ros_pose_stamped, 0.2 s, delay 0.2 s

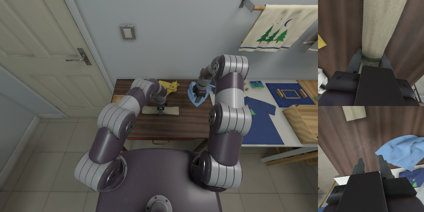R 524 -259 914, 0 0 -100, 100 -2 0, 42. L 501 -13 797, 1 0 -100, -100 2 -1, 50. Base. Head 0 57. Camera 13 -1 1616, 54 0 -84, 0 -100 0
right_pose: {position: {x: 0.5242, y: -0.2595, z: 0.9140}, orientation: {x: 0.713, y: 0.701, z: 0.000, w: 0.001}}
right_gripper: {position: 0.0420}
left_pose: {position: {x: 0.5010, y: -0.0126, z: 0.7970}, orientation: {x: -0.701, y: 0.713, z: -0.004, w: 0.002}}
left_gripper: {position: 0.0496}
base: {forward: 0.0000, left: 0.0000, turn_left: 0.000}
head: {pan: 0.002, tilt: 1.001}

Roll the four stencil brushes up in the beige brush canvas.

right_pose: {position: {x: 0.5243, y: -0.2595, z: 0.9139}, orientation: {x: 0.713, y: 0.701, z: 0.000, w: 0.001}}
left_pose: {position: {x: 0.5005, y: -0.0123, z: 0.7957}, orientation: {x: -0.701, y: 0.713, z: -0.004, w: 0.001}}
left_gripper: {position: 0.0445}
